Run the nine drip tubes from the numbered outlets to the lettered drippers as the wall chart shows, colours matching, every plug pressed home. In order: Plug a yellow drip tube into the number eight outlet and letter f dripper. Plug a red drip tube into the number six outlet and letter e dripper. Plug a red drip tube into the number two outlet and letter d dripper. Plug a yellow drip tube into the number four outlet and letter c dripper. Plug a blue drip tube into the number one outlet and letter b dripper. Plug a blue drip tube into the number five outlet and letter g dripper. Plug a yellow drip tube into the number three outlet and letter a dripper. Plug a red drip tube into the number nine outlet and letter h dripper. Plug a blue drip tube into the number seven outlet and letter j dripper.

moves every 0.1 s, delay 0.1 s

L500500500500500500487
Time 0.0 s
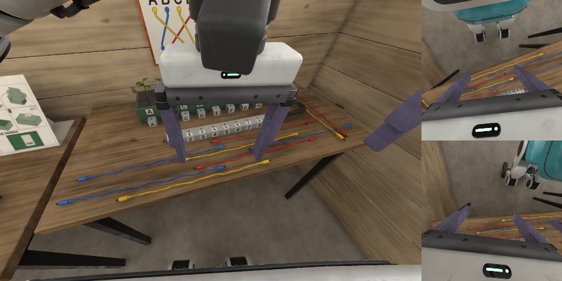C548 R583545289500600500400500495128e630501235 L505556290500600500400500495128e432506294

L499500500501497501500e500493497
L497499500502492503469e500483492
L493500501504487504500
L488502501505484504470e497486492
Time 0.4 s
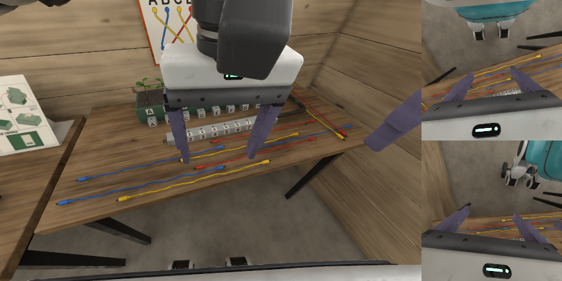C548 R583545289500600500400500495128e630501235 L504556290497600502401497486099e432503293

L482504502505483505500e493489493
L477506503504483505482e490492494
L474508504504483505500
L470510504505483505482
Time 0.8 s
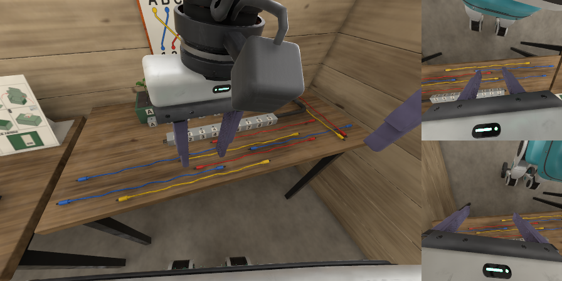C548 R583545289500600500400500495128e630501235 L495558291488599507408492461061e429498290

L467512504505483505500
L465514504504483506483
L463514504504483506500
L462515505505483505497
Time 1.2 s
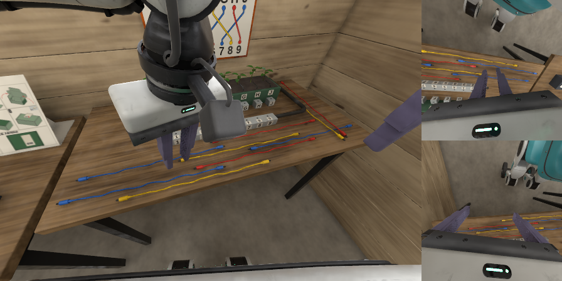C548 R583545289500600500400500495128e630501235 L480564293478597510423489437026e421497287

L462516505505483505500e479501492
L461516504504483506500
L462515504504483506500
L463516504505482505500
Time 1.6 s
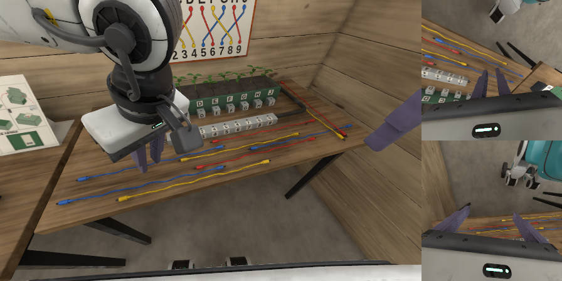C548 R583545289500600500400500495128e630501235 L463571295467594510443489418023e411498284

L464517505505483505500
L465517505505483506500
L468517504505483506500e490504496
L472516503504483506500e495495494
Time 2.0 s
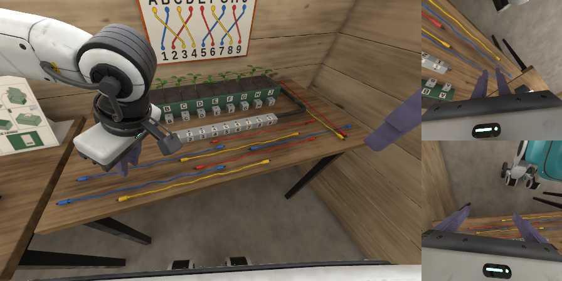C548 R583545289500600500400500495128e630501235 L447578297458590506468492405023e403502282

L476515503505483505500e499494496
L479515503505483505500
L484515502504485505500
L490515501503488504500
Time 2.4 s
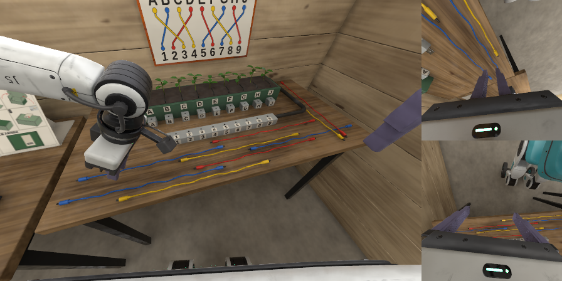C548 R583545289500600500400500495128e630501235 L436587298449586499497497400023e402503282

L495510501503492503500
L498505500
hold
hold
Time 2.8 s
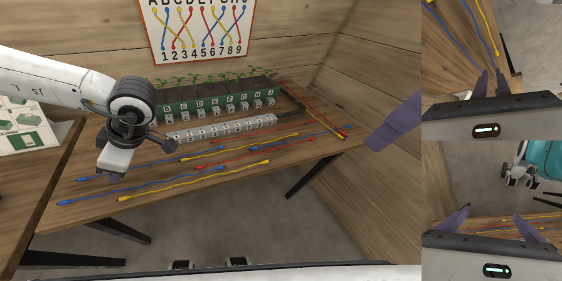C548 R583545289500600500400500495128e630501235 L434590298447585497505500400023e403504283

hold
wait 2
R501501500500502501500
R503503500500504502500
R504504500500506502500
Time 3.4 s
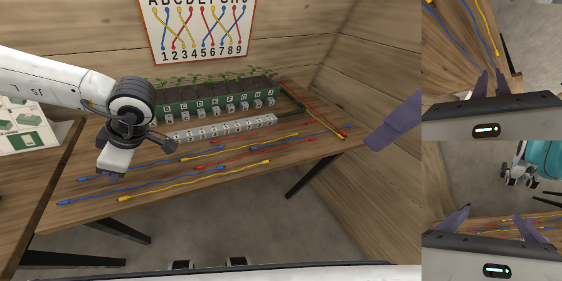C548 R583545289499600500400499497128e630502235 L435590298447585498504500400023e403504283

R504505500500508503500e503507495
R504507500500510504500e504509493
R505509501499511505500e506513494
R505511501499512506500e507517495
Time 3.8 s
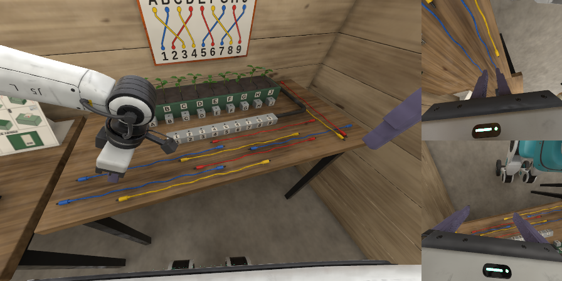C548 R585548289493600500401493511128e632506233 L435589298447585498504500400023e403504283

R503512501498513506500e508519495
R501514501498513507500e506520499
R500516502497514507500e507523499
R498517503496515508500e506524501
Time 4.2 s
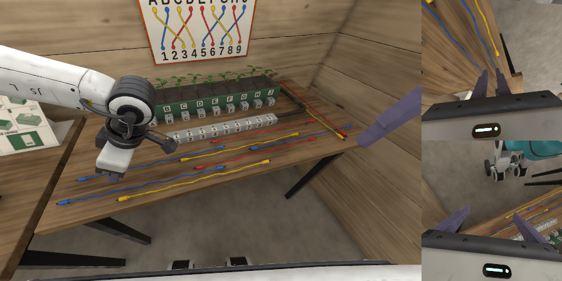C548 R586554289483598500406483531128e636514231 L435589298447585498504500400023e403504283

R494518503495514508500e506527504
R491519504494514508500e505527506
R487520505493513508500e504527509
R483520506493512508500e503527514
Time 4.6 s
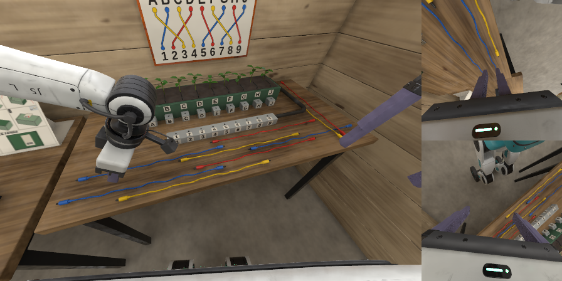C548 R583562291470595497418476553128e638526233 L435589298447585498504500400023e403504283

R479520506492511507500e500528518
R475519506491510505500e498526523 Le501499500
R471518506491509504500e496523525
R467516506491508503500e493520530
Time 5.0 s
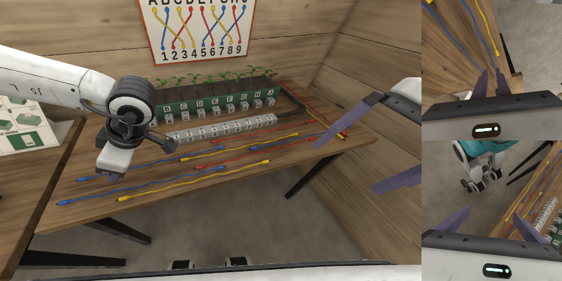C548 R573571294460591491431476568128e638538241 L434589298447585498504500400023e403504283

R465516504490506501500e492515531
R465514503491505499500e488510535
R466513501491504496500e487506535
R467513499492504494500e485500535
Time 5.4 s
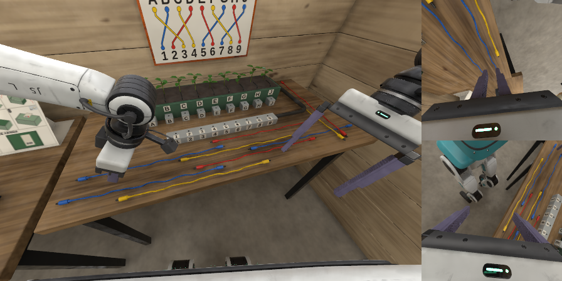C548 R557577295459589481437488577128e634545256 L435589298447585498504500400023e403504283

R469512498494504492500e483495534
R473511497495504490500e482491533
R477512496496504488500e479485533
R482512497498504486500e478480531
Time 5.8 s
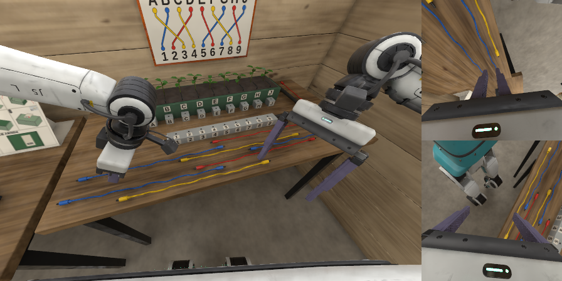C548 R544583294471592474442505581128e626544272 L435590298447585498504500400023e403504283

R487511497500505484500e479478528
R492512498501506483500e478475524
R498511500503506483500e478471520
R503510503505506483500e479471516
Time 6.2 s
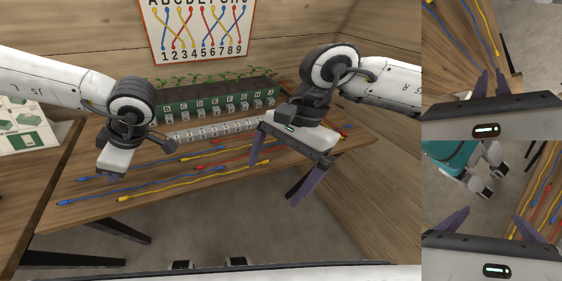C548 R539588293493597475452519586128e616534285 L435589298447585498504500400023e403504283

R507509504506507483500e479471513
R511507506507508483500e478470510
R514504507508508483500e480469507
R516502508509508484500e480471505
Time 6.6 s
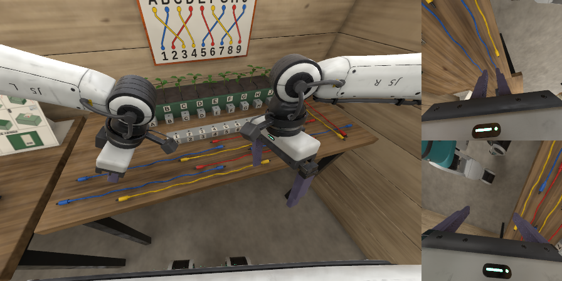C548 R543592295517597484468521592128e606521291 L435589298447585498504500400023e403504283

R518501510509507485500e482473502
R518500510509507487500e483475500
R518497510509507488500e485476498
R517496510508506489500e486480498
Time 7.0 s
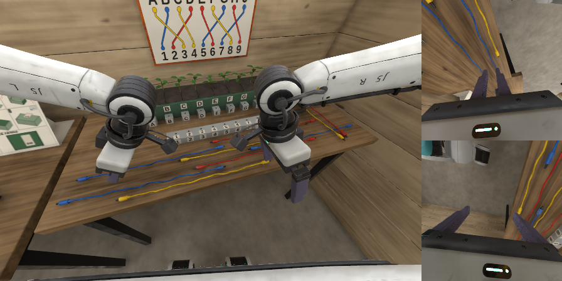C548 R551592299537593494483513598128e598509292 L435589298447585498504500400023e403504283

R516496509508505491500e488483497
R514495508507505492500e490485497
R512495506506504493500e491488498
R509496504504503495500e494491498
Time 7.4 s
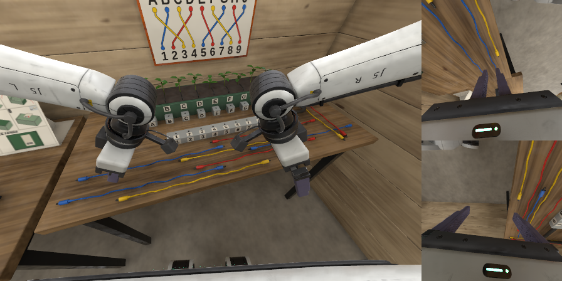C548 R558590303549587501492504600128e592501291 L435589298447585498504500400023e403504283

R506497503503502497500e496494498
R503499502e498497499
hold
hold
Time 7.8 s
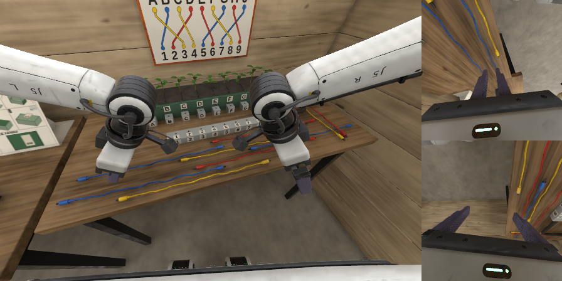C548 R560589305553585503495500600128e590498290 L435589298447585498504500400023e403504283

hold
B500500497
B500500489
B500500479
R501500499 B500500468
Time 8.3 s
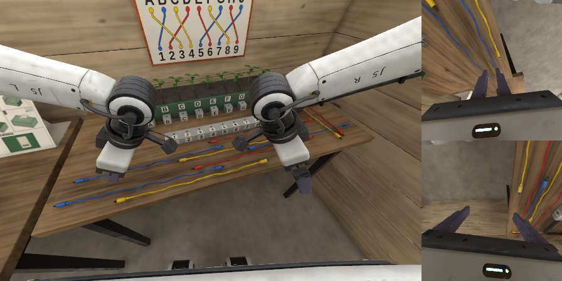C548 R560589305553585503495500600128e590498291 L435590298447585498504500400023e403504282

B500500459
R501500500 B500500451
B500500444
R501500500 L501500501 B500500437
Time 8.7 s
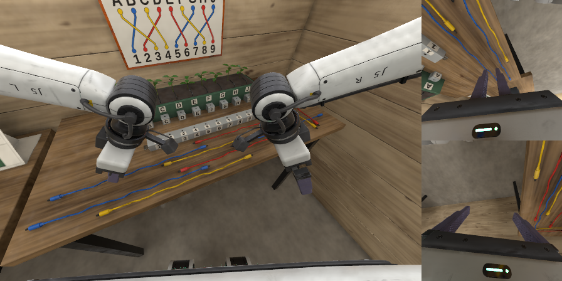C548 R560589304553585503495500600128e589498292 L435589298447585498504500400023e402504281

B500500432
B500500427
B500500424
R500500500500501500500 B500500423
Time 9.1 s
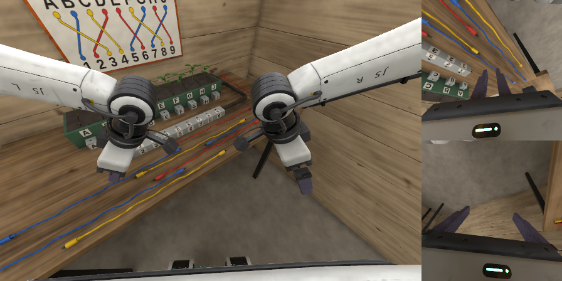C548 R561589304553585503495500600128e588498292 L435589299447585497504500400023e401504280

B500500423
B500500423
B500500425
B500500429
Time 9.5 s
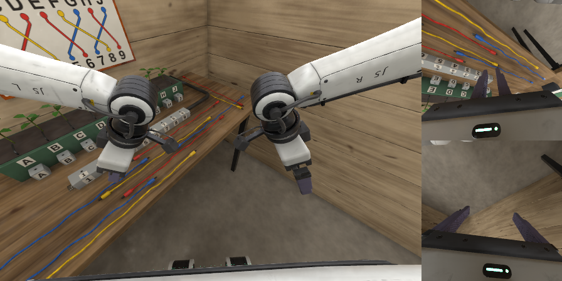C548 R560589304552585502496500600128e588498292 L435589299447585497505500400023e401504280

B500500433
B500500439
B500500447
B500500455
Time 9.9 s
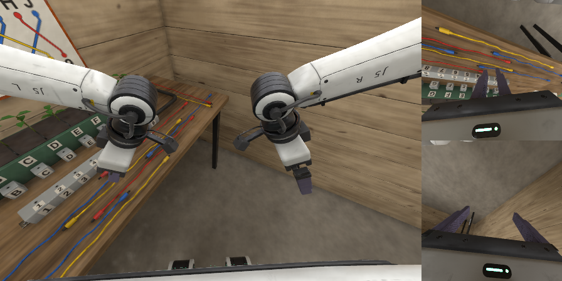C548 R560589304552585502496500600128e589498292 L435589299447585497505500400023e402504281

L499500500 B500500463
B500500472
R499500500 B500500482
L499500499 B500500492
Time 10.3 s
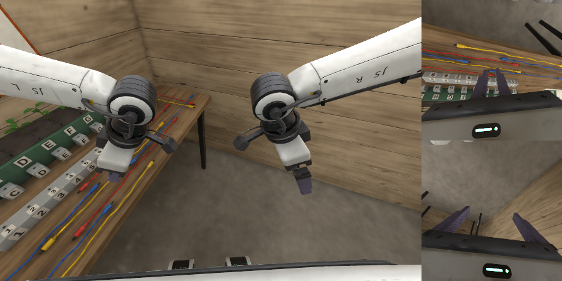C548 R560589304552585502496500600128e590498290 L435589299447585498504500400023e403504282

R499500500500499499500 B505500498
B516500501
R500500502500500500500 B529500501
R500501503 B540500500
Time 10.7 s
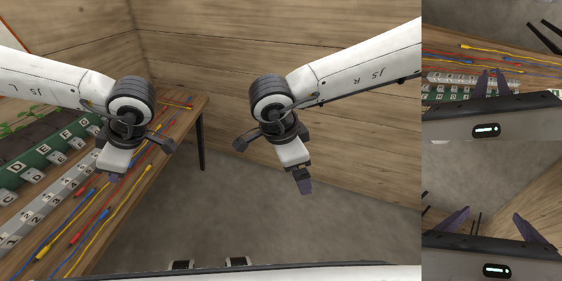C548 R560589305553585503495500600128e590498289 L434589299447585498504500400023e403504282

B550500500
B557500500
B560500500
B560500500
